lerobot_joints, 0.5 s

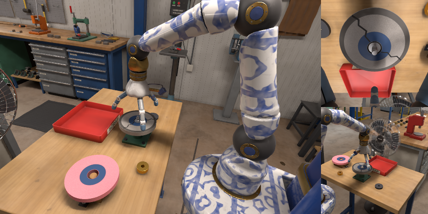R joints 13 12 10 107 -2 62 -71, 461 -27 123, -1 0 -100, 36 93 0, 142, tips 0 -100 135, 87 50 135, -87 50 135. Torso joints 495. Base. Camera 192 469 503, 29 -80 -52, -92 -38 8
{"j1.pos": 12.7, "j2.pos": 11.6, "j3.pos": 10.0, "j4.pos": 107.4, "j5.pos": -2.3, "j6.pos": 61.6, "j7.pos": -70.7, "grip.pos": 100, "thumb_x.pos": 0.0, "thumb_y.pos": -99.7, "thumb_z.pos": 134.9, "index_x.pos": 86.8, "index_y.pos": 49.9, "index_z.pos": 135.2, "middle_x.pos": -86.5, "middle_y.pos": 50.0, "middle_z.pos": 135.4, "t1.pos": 495.0, "forward.pos": 0.0, "left.pos": 0.0, "turn_left.pos": 0.0}

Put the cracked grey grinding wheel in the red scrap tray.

{"j1.pos": 12.6, "j2.pos": 13.8, "j3.pos": 9.8, "j4.pos": 110.4, "j5.pos": -2.9, "j6.pos": 56.3, "j7.pos": -70.3, "grip.pos": 100, "thumb_x.pos": 0.0, "thumb_y.pos": -79.8, "thumb_z.pos": 146.7, "index_x.pos": 67.6, "index_y.pos": 39.0, "index_z.pos": 146.4, "middle_x.pos": -67.7, "middle_y.pos": 38.6, "middle_z.pos": 146.5, "t1.pos": 495.1, "forward.pos": -0.1, "left.pos": 0.1, "turn_left.pos": 0.0}
